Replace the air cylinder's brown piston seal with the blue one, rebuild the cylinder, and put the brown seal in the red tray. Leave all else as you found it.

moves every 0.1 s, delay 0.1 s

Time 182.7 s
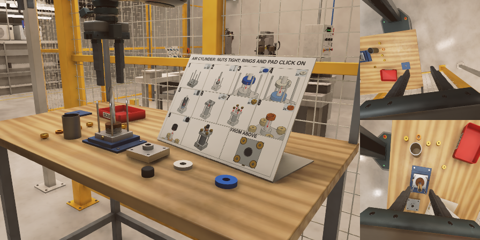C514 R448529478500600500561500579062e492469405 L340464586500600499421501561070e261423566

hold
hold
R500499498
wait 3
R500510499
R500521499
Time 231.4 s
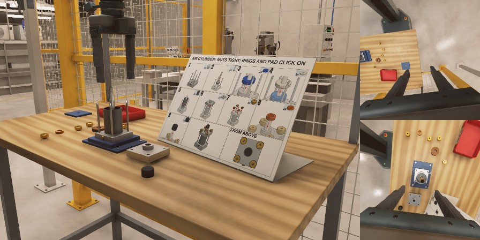C514 R458526469500600500561500579100e493467391 L340464586500600499421501561070e261423566

R545536452
R540549458
R534558463
R528565470
R522567475e492515477
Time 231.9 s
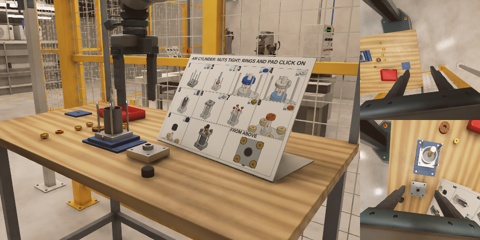C514 R473544453499600500561501579100e490470370 L340464586500600499421501561070e261423566

R516562481e494514487
R510551487e496513494
R506533493e498509498
hold
R500505499
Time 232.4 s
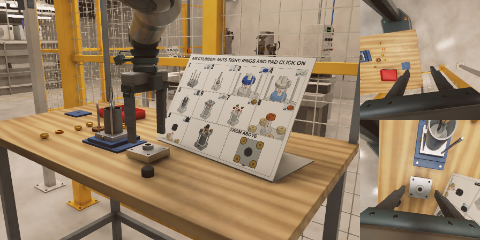C514 R478563448500600500561501579100e488475366 L340464586500600499421500561070e261423566

hold
hold
R499506499
R499514499
R499523499
R500527499
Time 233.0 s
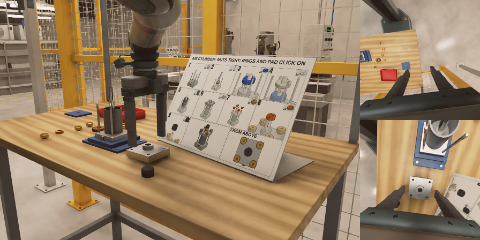C514 R478566448500600500561500579100e488476367 L340464586500600499421500561070e261423566

R499525499
R500519499
R499511499
hold
hold
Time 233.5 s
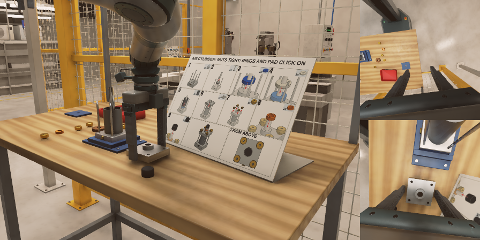C514 R478574448500600500561501579100e488479368 L340464586500600499421500561070e261423566

hold
R500499499500500500460
R500499499500500500460
R500499499500500500460
R500499499500500500490
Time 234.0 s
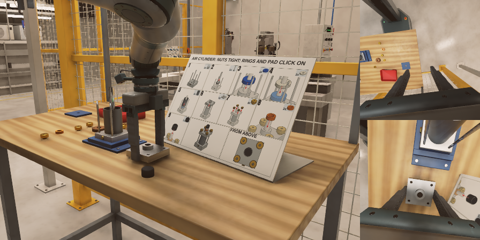C514 R478574448500600500562500579084e488479368 L340464586500600499421500561070e261423566

R499499500500501500490
R499499500500501500490
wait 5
R500488499
R499476499
R499456500
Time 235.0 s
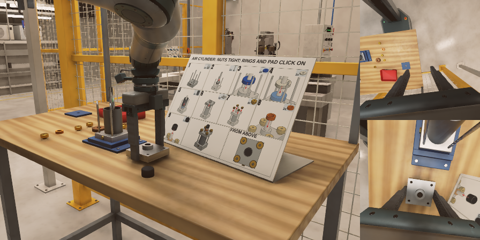C514 R478572448500600499562501578084e488479368 L340464586500600499421500561070e261423566

R497441502
R494433504
R491429508e506476504
R486431512500499500500
R481433518
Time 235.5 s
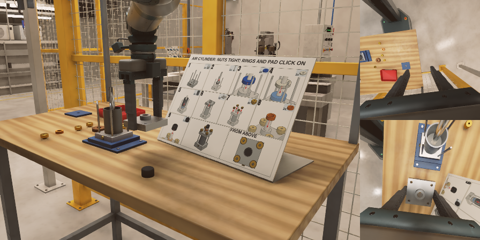C514 R476549450500600500562500578084e489470367 L340464586500600499421500561070e261423566

R474438524
R469443530500500500500
R462453537
R458464542
R453479545e505502571
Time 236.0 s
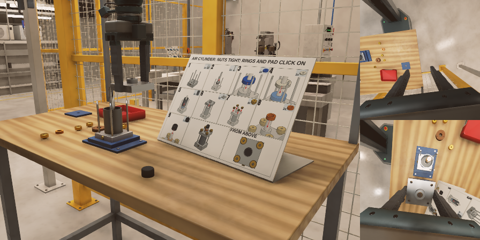C514 R464528462500600500562500579084e493467382 L340464586500600499421500561070e261423566

R453491546e502506570
R458501540e499507561
R467507531
R479507518
hold
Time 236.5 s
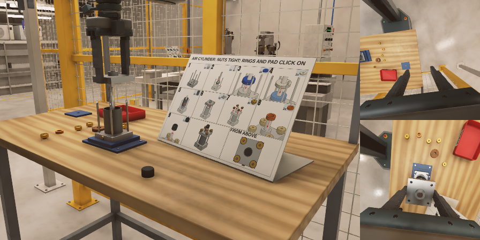C514 R449528477500600500562500579084e493469404 L340465586500600499421500561070e261423566

R496501502
hold
hold
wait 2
R500500499
R500503499500499500500
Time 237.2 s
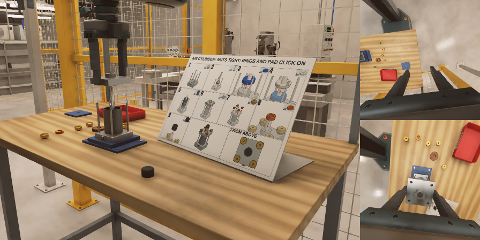C514 R448529477500600500562500579084e492470405 L340464586500600499421501561070e261423566

R500506499
R499508499
R499508499
R499505499
hold
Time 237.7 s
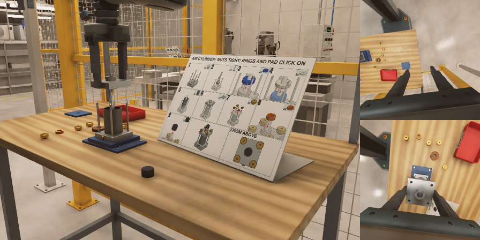C514 R448532477500600500561500579084e492472405 L340464586500600499421501561070e261423566

hold
hold
R499509499
R499519499500501500500
R499525499
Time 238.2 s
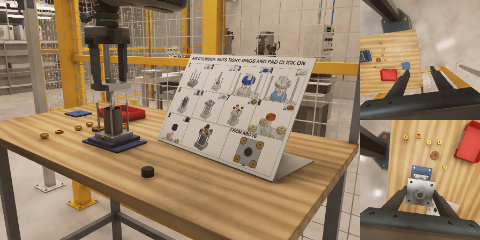C514 R448535478500600500561500579084e492473405 L340464586500600499421501561070e261423566

R500523499
R500519499
R500515498
R500511498
R501506498
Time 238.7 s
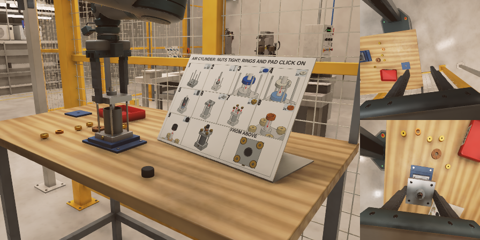C514 R449543478500600500562500579084e491477404 L340464586500600499421501561070e261423566

R500503500
hold
R498500500
R497499499
R497499498
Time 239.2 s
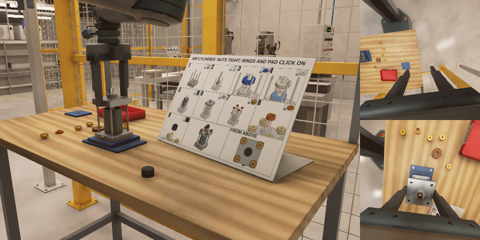C514 R448544478500600500562500579084e491478404 L340464586500600499421501561070e261423566

R498498497
R500498497
R501498497
R501500498
R500501499
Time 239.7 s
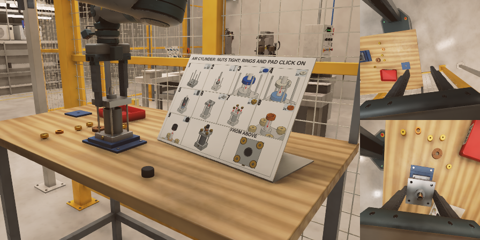C514 R448544477500600500562500579084e491478404 L340464586500600499421501561070e261423566

hold
hold
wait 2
R499499499
R499500499499500501500
R499501499498499502500
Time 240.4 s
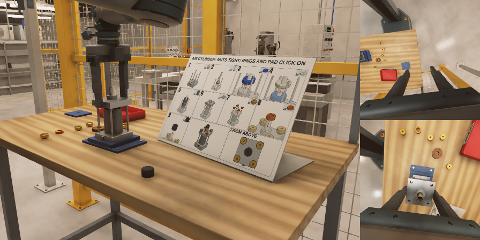C514 R448545478500600500562501579084e491479404 L340464586500600499421501561070e261423566

R499501499497499503500
R499501499497500502500
hold
R498500499
hold
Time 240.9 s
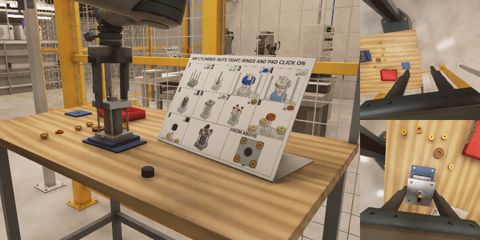C514 R448546478497600496562505579084e490479405 L340464586500600499421500561070e261423566

R500500499
R501500498
R501500499
R501499500
R500499500501500499500
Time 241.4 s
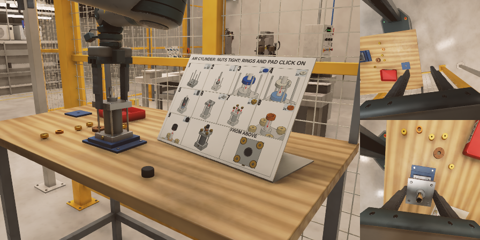C514 R448547478497600496562505579084e490479405 L340464586500600499421501561070e261423566

R500500500503500498500
R499501499
R499502499503500498500
hold
hold
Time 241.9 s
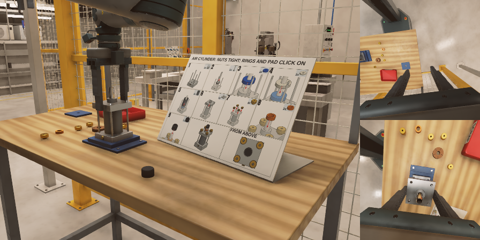C514 R448548478499600499562501579084e490480404 L340464586500600499421501561070e261423566

hold
hold
R500500499501500500516
hold
hold
R499500498500500500500
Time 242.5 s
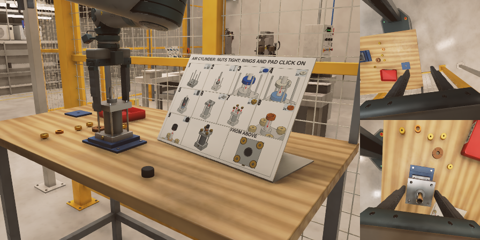C514 R448548478500600500562500579100e490480403 L340464586500600499421501561070e261423566

R499494498
R499483498
R500466499
R500449499
R500442507500495500500e504469516
